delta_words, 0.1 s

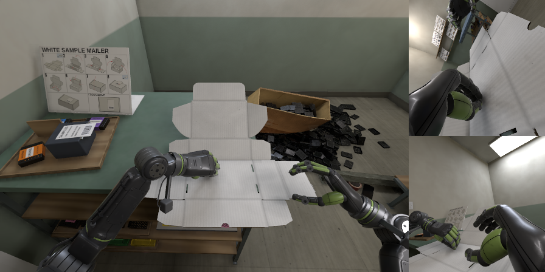R 239 407 264, -93 31 20, -7 -68 73, 47, tips 15 16 125, 21 78 125, 4 78 125, -13 79 122, -27 80 109. L 10 493 360, 17 88 44, -97 23 -7, 0, tips 14 -45 121, 20 -57 124, 4 -56 124, -12 -59 122, -28 -61 109. Base. Head 1 42. Camera 1359, 0 67 74, 100 0 0

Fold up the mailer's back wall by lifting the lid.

R left 33 down 17 near 33 tipaway 12 ccw 2 tipright 8 open 1t500500499i500501500m500500500r500500500l500500499 L left 1 down 18 near 1 tipnear 5 tipleft 2t501502501i502502500m500500500r500500500l500500500
